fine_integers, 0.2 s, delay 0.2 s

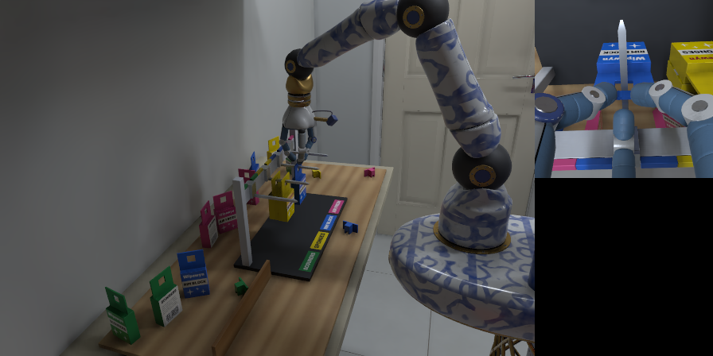R 499 -109 221, 5 0 -100, 53 85 3, 15, tips 0 -15 147, 13 8 146, -14 8 147. Base. Camera 147 926 673, 36 -83 -42, -93 -37 -7
49910,-10886,22053,8607,29735,232,1474,0,-1512,14686,1281,765,14627,-1394,800,14673,0,0,0

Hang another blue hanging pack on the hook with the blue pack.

51688,-7558,26332,9855,29362,318,2179,0,-1853,14686,1625,913,14725,-1626,921,14675,7,8,1
